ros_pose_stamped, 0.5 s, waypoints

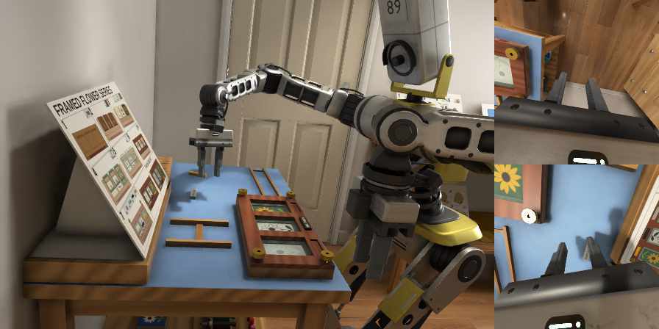R 520 -187 85, 3 15 -99, 98 17 5, 37. L 416 355 122, 0 0 -100, 24 97 0, 36. Base. Camera 783 739 403, -36 -89 -28, -93 34 10
right_pose: {position: {x: 0.5198, y: -0.1871, z: 0.0847}, orientation: {x: -0.641, y: -0.763, z: -0.067, w: 0.040}}
right_gripper: {position: 0.0367}
left_pose: {position: {x: 0.4157, y: 0.3551, z: 0.1215}, orientation: {x: 0.120, y: 0.993, z: 0.000, w: 0.001}}
left_gripper: {position: 0.0356}
base: {forward: 0.0000, left: 0.0000, turn_left: 0.000}

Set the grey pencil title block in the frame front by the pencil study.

right_pose: {position: {x: 0.5494, y: -0.2271, z: 0.0457}, orientation: {x: -0.797, y: -0.598, z: -0.070, w: 0.052}}
left_pose: {position: {x: 0.4158, y: 0.3552, z: 0.1214}, orientation: {x: 0.120, y: 0.993, z: 0.000, w: 0.001}}
base: {forward: 0.0001, left: 0.0000, turn_left: 0.000}
